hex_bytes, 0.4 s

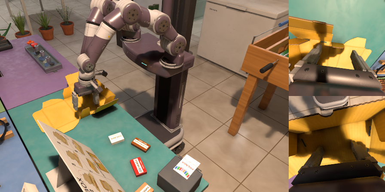R -273 751 946, 1 100 1, 63 0 -77, 89. L -270 681 813, -15 99 -3, -76 -13 -64, 93. Base. Camera 765, 1 61 79, 100 -2 0

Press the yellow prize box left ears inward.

7FE8008128008008000BF81B7D1A1196B7C781301B800800800
